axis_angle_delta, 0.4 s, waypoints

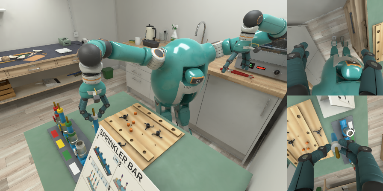R 372 -633 249, 1 -9 -100, 13 -99 9, 16, tips 0 -17 145, 12 16 146, -12 16 146. L 325 97 330, 0 0 -100, 0 -100 0, 126, tips 0 75 145, 12 -74 147, -12 -74 147. Base. Camera 868 -623 635, -79 30 -53, 35 94 2

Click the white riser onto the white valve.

right position: 0.1 -5.7 1.5; rotation: -0.89 -0.46 -0.05 0.5; gripper: 0.1; thumb: 0.0 1.5 -0.6; index: 0.0 -1.0 -0.3; middle: 0.0 -1.3 -0.5
left position: 0.0 -0.1 -0.1
base: -0.1 0.0 0.0
